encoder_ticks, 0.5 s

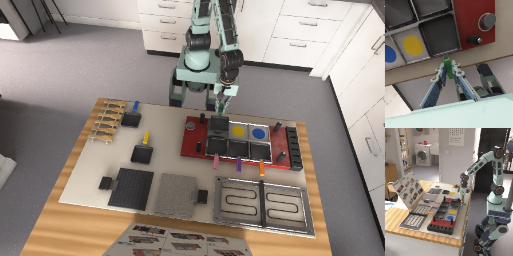R joints -17 6 8 127 -1 48 26, 348 151 92, 0 0 -100, 1 -100 0, 17. Torso joints 354. Base. Camera 1036 79 892, -57 -5 -82, -13 99 4
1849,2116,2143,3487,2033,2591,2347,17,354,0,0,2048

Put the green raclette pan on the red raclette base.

1850,2124,2143,3499,2030,2567,2347,9,354,0,0,2048
